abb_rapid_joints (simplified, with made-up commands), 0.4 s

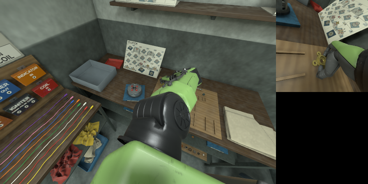R joints -48 65 37 32 91, 99 -745 9, 0 0 -100, 84 -54 0, 24, tips 16 20 106, 17 73 107, 6 44 73, -10 40 65. Torso joints 804. Base. Head -66 52. Camera 81 -69 703, 25 -56 -79, -91 -41 0
MoveAbsJ [-48.4,65.2,36.7,32.1,91.0], v10, fine, tool0;
g_MoveTo 23.6;
Set_thumb [16.4,19.5,106.4];
Set_index [16.6,72.7,107.2];
Set_middle [6.1,43.5,73.5];
Set_ring [-9.7,40.0,65.2];
Set_torso [804.5];
Set_base [0.0,0.0,0.0];
Set_head [-66.0,52.1];

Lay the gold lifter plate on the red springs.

MoveAbsJ [-48.5,65.2,36.8,32.0,91.0], v10, fine, tool0;
g_MoveTo 8.4;
Set_thumb [16.3,23.8,105.5];
Set_index [17.6,68.7,106.2];
Set_middle [6.1,43.5,69.2];
Set_ring [-9.7,40.0,61.0];
